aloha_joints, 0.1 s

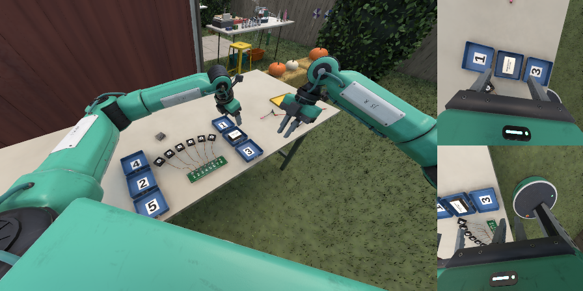R joints 82 33 -70 96 -78 102 -73, 560 -112 199, -22 19 -96, -67 -75 0, 19. L joints 79 33 -74 98 -107 81 22, 659 92 149, 29 -24 -93, -64 -77 0, 80. Torso joints 579. Camera 131 20 567, 63 17 -76, 25 -97 0
[1.373, 0.584, -1.286, 1.712, -1.864, 1.409, 0.390, 0.72, 1.427, 0.581, -1.213, 1.682, -1.368, 1.782, -1.274, 0.17, 0.579]

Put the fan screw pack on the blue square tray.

[1.376, 0.585, -1.285, 1.712, -1.859, 1.414, 0.389, 0.72, 1.428, 0.581, -1.213, 1.682, -1.368, 1.782, -1.274, 0.17, 0.579]
